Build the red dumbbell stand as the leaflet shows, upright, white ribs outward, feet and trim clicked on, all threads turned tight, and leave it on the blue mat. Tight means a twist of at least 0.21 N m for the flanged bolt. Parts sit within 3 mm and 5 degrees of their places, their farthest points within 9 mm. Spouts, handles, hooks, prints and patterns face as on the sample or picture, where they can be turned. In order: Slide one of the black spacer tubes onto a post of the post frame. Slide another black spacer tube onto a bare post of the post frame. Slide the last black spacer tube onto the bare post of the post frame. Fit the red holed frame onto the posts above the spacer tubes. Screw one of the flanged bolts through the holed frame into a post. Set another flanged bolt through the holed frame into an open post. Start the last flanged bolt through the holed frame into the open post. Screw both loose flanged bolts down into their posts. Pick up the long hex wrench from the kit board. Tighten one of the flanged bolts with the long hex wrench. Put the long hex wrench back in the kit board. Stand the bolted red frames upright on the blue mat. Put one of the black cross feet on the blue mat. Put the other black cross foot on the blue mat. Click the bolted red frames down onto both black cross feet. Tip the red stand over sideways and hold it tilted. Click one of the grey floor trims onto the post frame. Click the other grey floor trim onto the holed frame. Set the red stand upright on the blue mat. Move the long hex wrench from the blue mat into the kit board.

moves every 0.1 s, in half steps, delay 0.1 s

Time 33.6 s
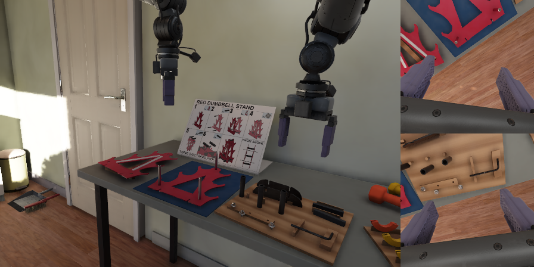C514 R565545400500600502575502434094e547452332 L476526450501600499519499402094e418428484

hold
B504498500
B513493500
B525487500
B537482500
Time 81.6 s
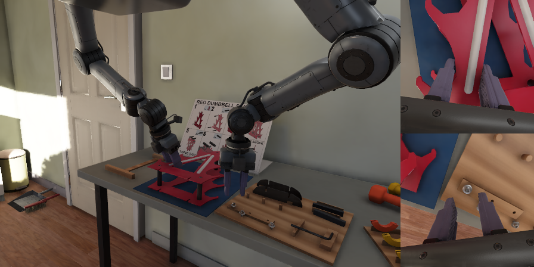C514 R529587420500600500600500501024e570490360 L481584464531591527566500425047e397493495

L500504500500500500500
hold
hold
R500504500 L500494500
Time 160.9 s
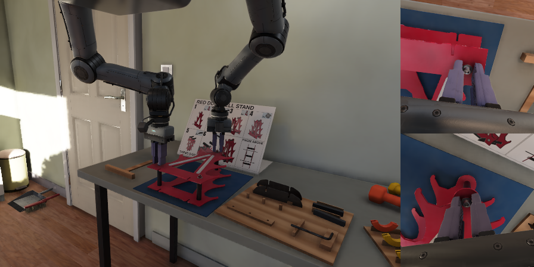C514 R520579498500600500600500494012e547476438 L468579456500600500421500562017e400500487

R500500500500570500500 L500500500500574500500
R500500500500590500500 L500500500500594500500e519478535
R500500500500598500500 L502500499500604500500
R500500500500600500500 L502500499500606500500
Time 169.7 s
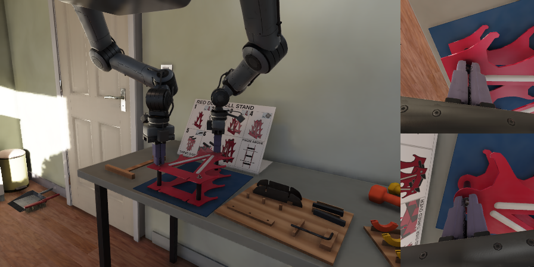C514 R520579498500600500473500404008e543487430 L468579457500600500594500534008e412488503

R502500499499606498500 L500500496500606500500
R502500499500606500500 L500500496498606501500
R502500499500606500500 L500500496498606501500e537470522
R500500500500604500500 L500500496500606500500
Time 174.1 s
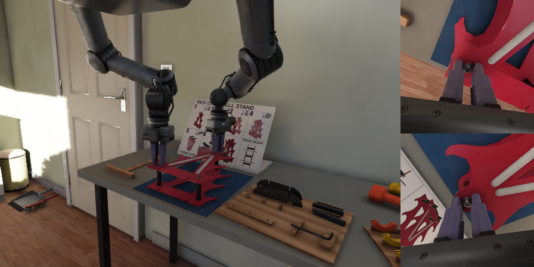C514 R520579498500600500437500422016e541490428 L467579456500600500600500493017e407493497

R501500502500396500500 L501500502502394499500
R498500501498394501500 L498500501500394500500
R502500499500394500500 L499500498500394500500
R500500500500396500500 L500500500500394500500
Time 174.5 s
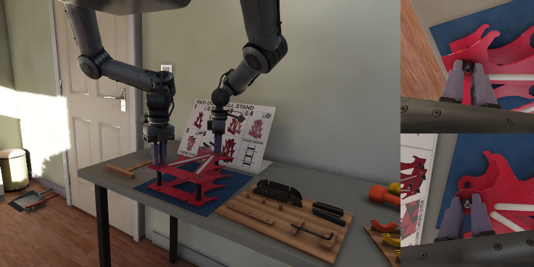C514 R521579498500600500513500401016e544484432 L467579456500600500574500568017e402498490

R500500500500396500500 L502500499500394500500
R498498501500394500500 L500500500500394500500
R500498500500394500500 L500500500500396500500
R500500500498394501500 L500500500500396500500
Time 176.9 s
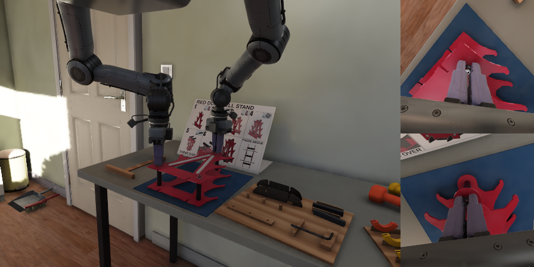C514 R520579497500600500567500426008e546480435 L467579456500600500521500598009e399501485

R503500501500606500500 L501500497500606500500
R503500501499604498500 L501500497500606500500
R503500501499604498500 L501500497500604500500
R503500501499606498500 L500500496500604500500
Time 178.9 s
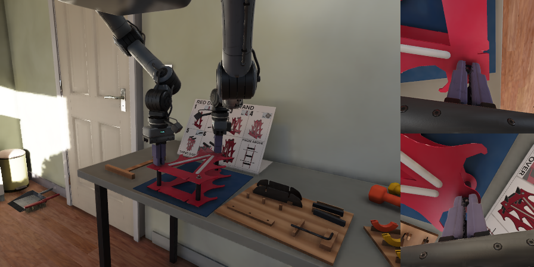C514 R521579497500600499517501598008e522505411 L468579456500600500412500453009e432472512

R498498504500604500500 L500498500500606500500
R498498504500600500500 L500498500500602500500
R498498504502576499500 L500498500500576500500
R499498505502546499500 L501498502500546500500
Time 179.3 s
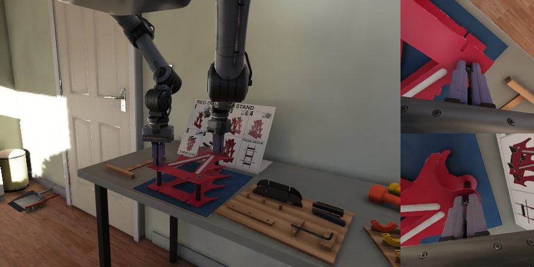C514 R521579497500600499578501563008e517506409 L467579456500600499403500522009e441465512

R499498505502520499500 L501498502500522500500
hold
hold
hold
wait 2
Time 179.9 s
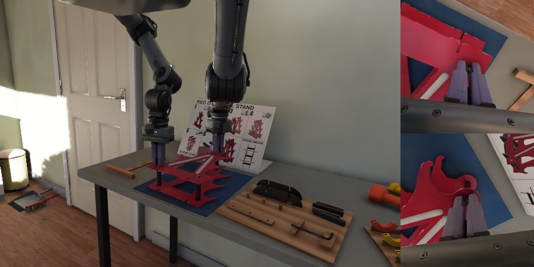C514 R521579497500600499584501555008e516506409 L467579456500600499405500532009e442464512

L502496503
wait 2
R499498505500490500510 L502496503502492499510
R499498505500480500508 L502496503502482499508
R499498505502466499500 L502496503500468500500
R500498504503448501500 L502496503500450500500
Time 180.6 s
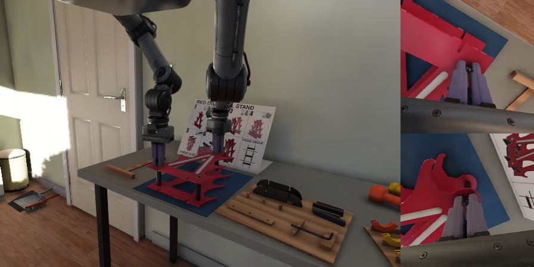C514 R520579497500600499575500566017e517506409 L468579456500600500402500518017e440465512

R501500502500424500500 L500498500500426500500
R499502498500404500500e525494511 L498500497500406500500
R499502498500396500500 L497502499500398500500
R502500499500396500500 L500502500500396500500
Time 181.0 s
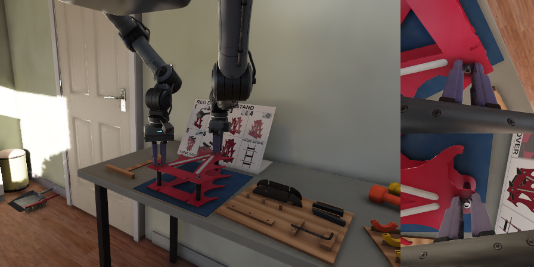C514 R521579498501600500517500598016e522505411 L468579456500600500411500454017e432472512

R500500500498396501500 L500500500500396500500
R498498501499396503500e530484526 L500500500500396500500
R500500500501396502500 L501500502500396500500
R502500499500396500500 L500500500500396500500
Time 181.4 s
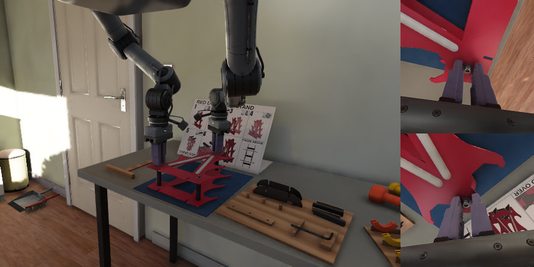C514 R521579498500600500441500581016e528502415 L468579456500600500471500404017e423479509

R500500500498396501500 L499500498500396500500
R498500501498396501500 L500500500500396500500
R502500499500396500500 L500500500500396500500
R502500499500396500500 L500500500500396500500
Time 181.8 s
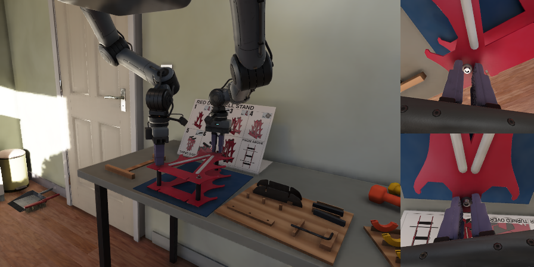C514 R521579498501600500401500513016e535497421 L468579456500600500548500413017e415485505

R500500500498398501500 L500500500500396500500
R501500502498398501500 L500500500500396500500
R500500500500396500500 L500500500500396500500
R499500498500396500500 L500502500500396500500
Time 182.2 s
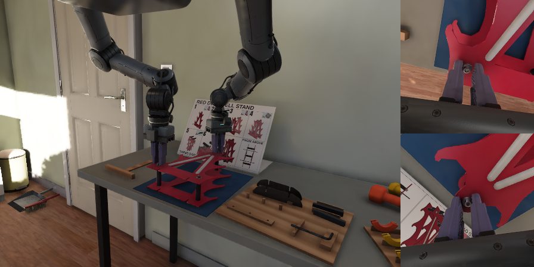C514 R521579498501600500421500438016e540491427 L468579456500600500596500474017e409491500

R500500500500396500500 L500502500500396500500
R501498502500396500500 L500500500500396500500
R500498500498396501500 L500500500500396500500
R500500500498396501500 L500500500500396500500e485518472
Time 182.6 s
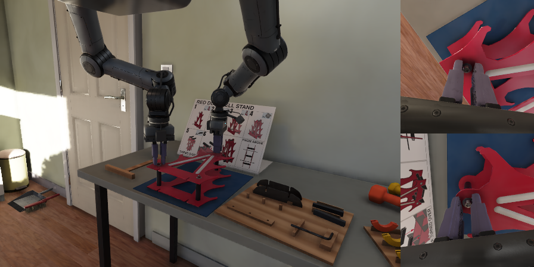C514 R521579497500600500490500401016e544486431 L468579456500600500586500551017e403496493

R500500500501396502500 L500500500500396500500
R500500500501396502500 L502500499500396500500
R500500500500396500500 L501500497500396500500
R498498501500396500500 L500500500500396500500e489516469
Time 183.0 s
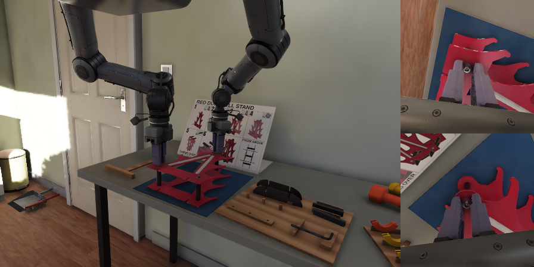C514 R521579497500600500564500423016e546481435 L468579456500600500524500597017e399500485

R500498500500394500500 L498500501500396500500e493506485
R501500502500394500500 L500500500500396500500
R498500501500396500500 L501500502500396500500
R499500498500402500500 L499500498498402501500e489516462
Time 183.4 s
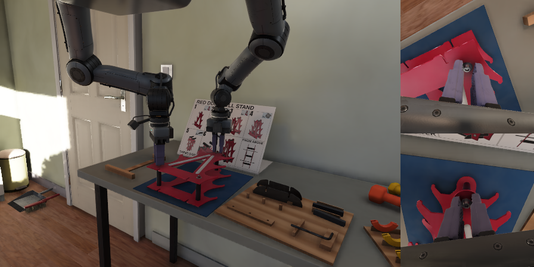C514 R521579498500600500600500493016e547475438 L468579456500600500447500585017e397503479

R501500497500426500500 L499500498500426500500
R503500498500454500500 L500502500502454499500
R499502498498478501500 L499502498500478500500
hold
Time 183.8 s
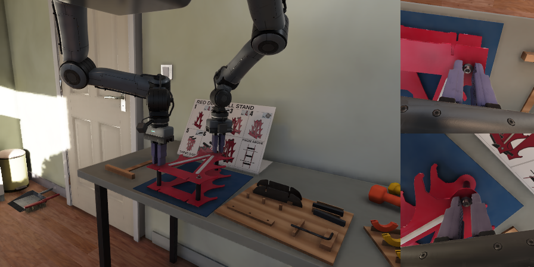C514 R521579497500600500594500533016e548473440 L467579456500600500418500557017e395505475

hold
hold
hold
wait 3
L499502498
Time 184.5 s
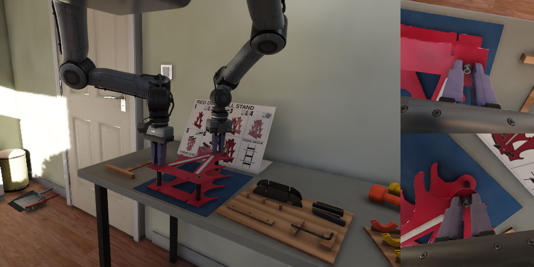C514 R521579497500600499594500533016e547473440 L467579456500600500418500558017e395505475

hold
hold
hold
R500500500500506500484 L500500500500506500484
R500500500500516500500 L500500500500516500500
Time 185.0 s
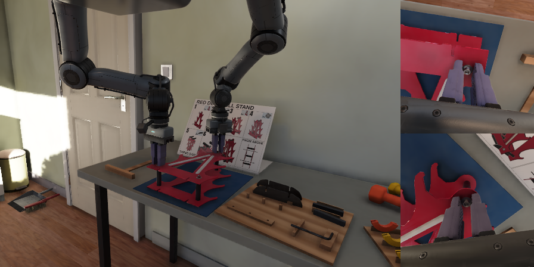C514 R521579497500600499595500532016e547473440 L467579456500600500419500558017e395505475

R502500499500532500500 L500498500500532500500
R502500499502550499500 L501498502500548500500
R503500501502576499500 L501500502500572500500
R503500501500596500500 L503500501500592500500
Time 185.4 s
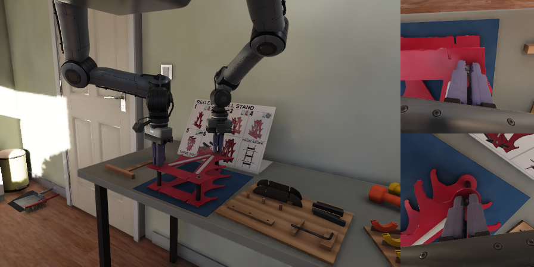C514 R520579497500600500600500501009e548475438 L467579456500600500440500580008e397503480

R503500501500602500500 L502500499500600500500
R503500501500604500500 L502500499500602500500e520478544
R503500501500606500500 L502500499500602500500
R503500501500606500500 L502500499500602500500
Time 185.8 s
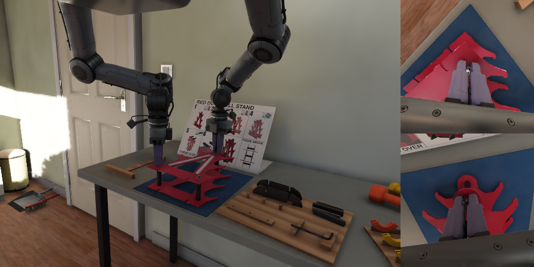C514 R520579497500600500572500430009e546481434 L467579456500600500512500599008e401498489

R503500501499606498500 L502500496500602500500
R503500501499606498500 L502500496500602500500
R502500499500606500500 L501500495498604501500
R502500499500606500500 L501500495498604501500
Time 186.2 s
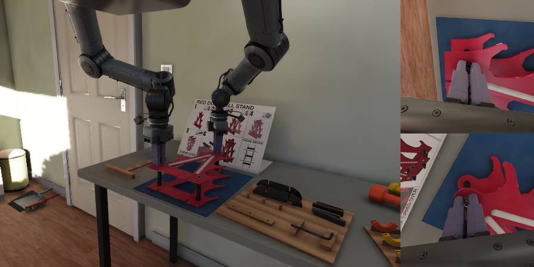C514 R520579497500600500498500400008e544486430 L467579457500600501578500562008e406494496

R502500499500606500500 L500500496500602500500
R502500499499604498500 L499500494500602500500
R502500499499604498500 L499500494498602501500e529474529
R500500500500606500500 L497500495498602501500
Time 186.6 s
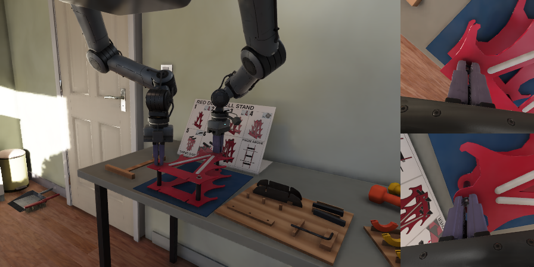C514 R521579497500600500427500432008e540491426 L468579457500600501599500489008e411489502

R500500500500606500500 L497500495498602501500
R499500498500604500500 L497500495499604503500
R497500499500604500500 L497500495501604502500
R497500499500606500500 L495500496500602500500
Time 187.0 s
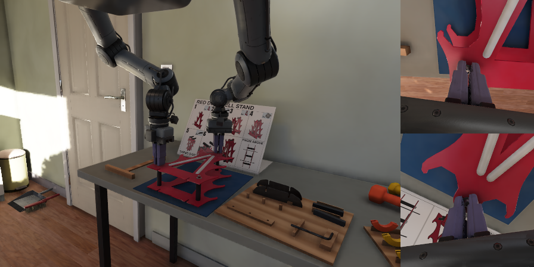C514 R521579497500600500400500506008e535497421 L468579456500600500562500422008e418483506

R497500499500606500500e473524474 L495500496498602501500
R497498499500604500500 L495500496499602503500
R498498501500604500500 L496500498501604502500
R497498502500604500500 L495500499500604500500e543466514
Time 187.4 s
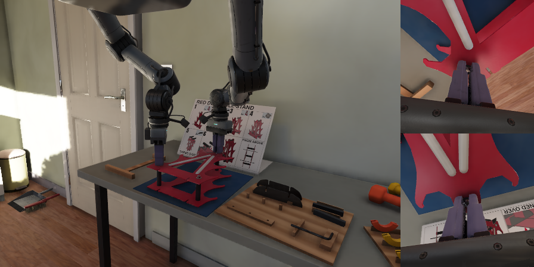C514 R521580497500600499436500577008e528502415 L468579456501600500489500401008e426477510

R497498502500604500500 L495498499501602502500
R497498502500606500500 L496498500501602502500
R497498502500606500500 L496498500501602502500e530478503
R497498502502604499500 L497498499501602502500e520486502
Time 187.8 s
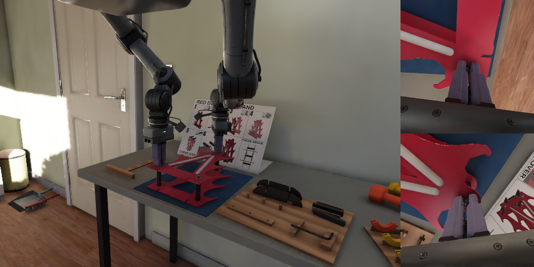C514 R521580497500600499512501599008e521505410 L468579456501600500422500437008e434470512

R498498504502604499500 L498498501500604500500
R498498504500600500500 L498498501500598500500
R498498504500574500500 L498498501501574502500
R498498504502544499500 L500498500501546502500
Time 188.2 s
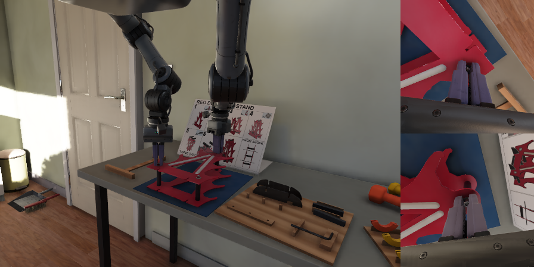C514 R521580497500600499577501564008e517506409 L467579456500600499400500506008e441465512

R498498504502522499500 L501498502500522500500
hold
hold
hold
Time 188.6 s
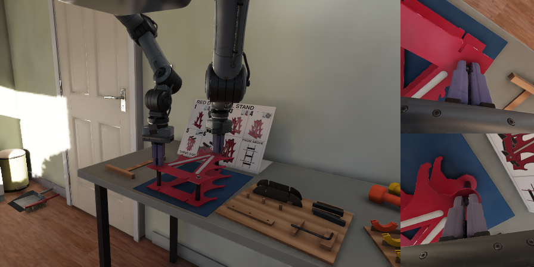C514 R521580497500600499586500551008e516506408 L467579456500600500402500521008e442464512

hold
R499498505501490502510 L501498502500492500510
R499498505501480502508 L501498502500482500509
R498498504502466499500 L501498502500468500500
R498498504502450499500 L501498502500454500500
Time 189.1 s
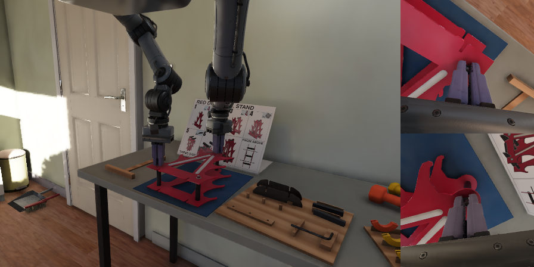C514 R521579497500600499581501559015e517506409 L467579456500600500401500511008e441466512

R501500502500426500500e522496505 L500500500500430500500
R502502499500406500500 L499502498500410500500
R502502499501398502500 L500500500500402500500
R500500500499396503500 L498500501500400500500
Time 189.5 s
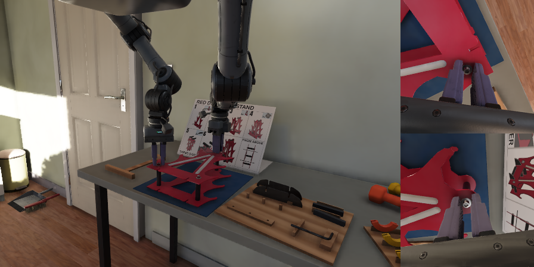C514 R521579497500600500533500594016e521505410 L467579456500600500411500455017e432472512

R500500500498398501500 L500500500500400500500
R500500500500398500500e531484524 L500500500500400500500
R499500498500398500500 L500500500500400500500
R500500500500398500500 L500500500500400500500
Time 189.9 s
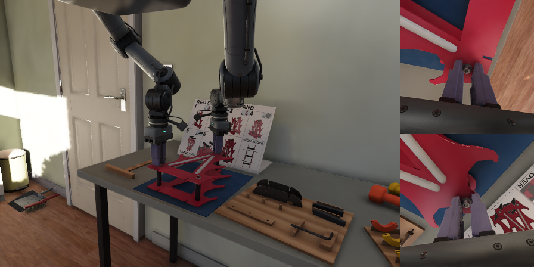C514 R521579497500600500455500590016e528502415 L467579456500600500467500406017e423478509

R498500501498400501500 L500500500500400500500
R500500500498400501500 L499500498500400500500
R503498501501398502500 L500500500500400500500
R502500499500398500500 L500502500500400500500
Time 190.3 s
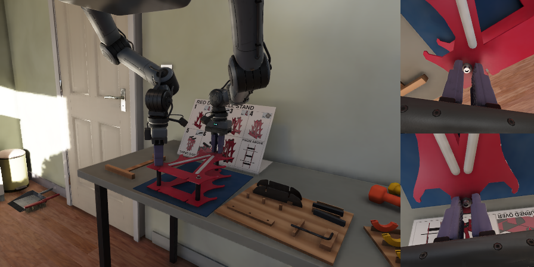C514 R521579497500600500405500532016e534498420 L467579456500600500542500409017e415485505

R500500500500398500500 L500500500500400500500
R500500500498398501500 L498500501501400502500
R500498500498398501500 L502500499500400500500
R500498500500398500500 L502500499500400500500
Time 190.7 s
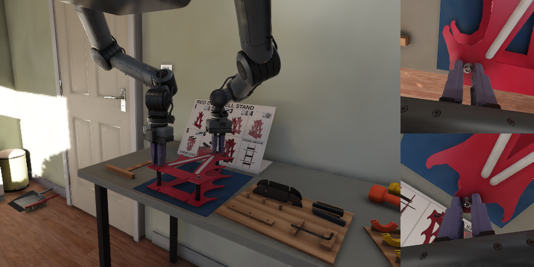C514 R521579497500600500411500455016e540492426 L467579456500600500593500464017e409490500

R500500500500400500500 L500500500500400500500
R502500499500398500500 L500500500500400500500e481520476
R501500502500398500500 L500500500500400500500
R499500503500398500500 L500500500500400500500
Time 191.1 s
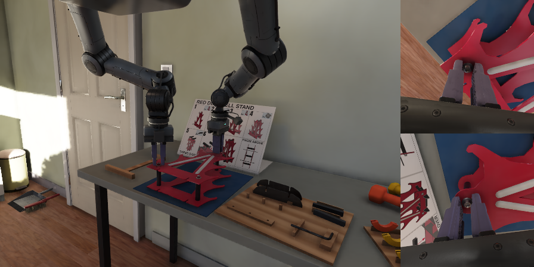C514 R521579497500600500468500405016e544487430 L467579456500600500592500539017e404495494

R498500501498398501500 L499500498500400500500
R499500498498398501500 L500500500500400500500
R500498500500398500500 L500500500500400500500
R500500500501398502500 L500500500500400500500
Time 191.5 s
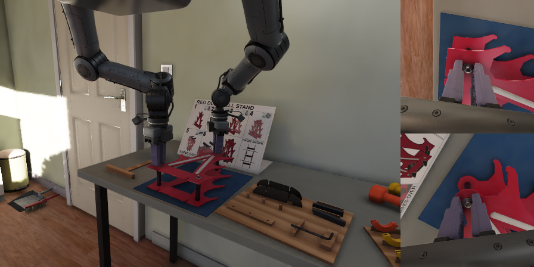C514 R521579497500600500545500410016e546482434 L467579456500600500539500592017e399500487

R500500500501398502500 L500500500500402500500
R500500500500398500500 L502500499500400500500e487516463
R501498502500398500500 L500500500500400500500
R501498502500402500500 L500500500500404500500
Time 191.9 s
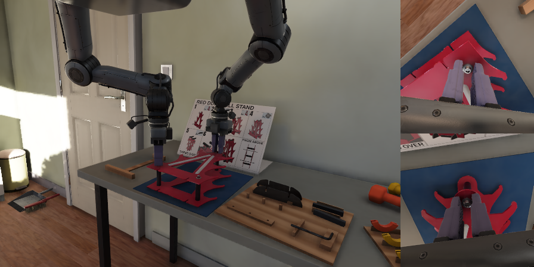C514 R521579497500600500595500468016e548476437 L467579456500600500465500594017e396504478

R501502497500426500500 L499502498500428500500
R500502496500454500500 L499502498500456500500
R501500497500478500500 L500502500500480500500
hold
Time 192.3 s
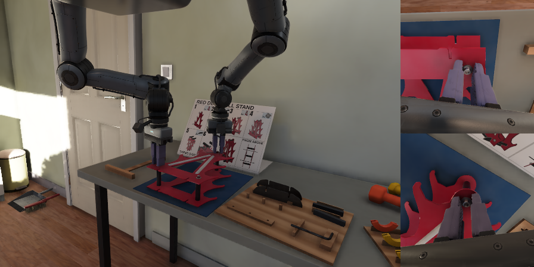C514 R521580497500600500599500517016e548474439 L467579456500600500426500567017e394506472

hold
L500498500
hold
hold
